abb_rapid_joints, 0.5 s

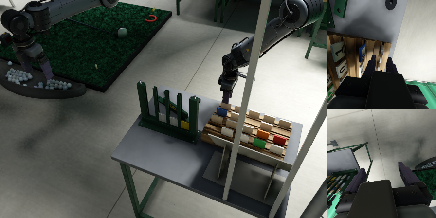R joints 16 5 18 84 -1 -100 -19, 501 -405 357, 0 0 -100, 0 -100 0, 94. L joints 29 36 -125 85 -7 -40 30, 87 233 84, 0 0 -100, -100 5 0, 32. Torso joints 786. Base. Camera 1054 428 1022, -61 -34 -72, -43 90 -6
T_ROB_R: MoveAbsJ [15.7,5.3,18.4,83.6,-0.6,-100.2,-18.5], vmax, fine, tool0;
T_ROB_R: g_MoveTo 94.0;
T_ROB_L: MoveAbsJ [29.2,36.4,-125.0,85.1,-7.4,-40.0,29.8], vmax, fine, tool0;
T_ROB_L: g_MoveTo 31.9;
Set_torso [786.0];
Set_base [0.0,0.0,0.0];

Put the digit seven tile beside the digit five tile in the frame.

T_ROB_L: MoveAbsJ [27.8,34.5,-124.4,81.1,-7.4,-38.0,29.8], vmax, fine, tool0;
Set_base [-0.2,0.0,0.0];
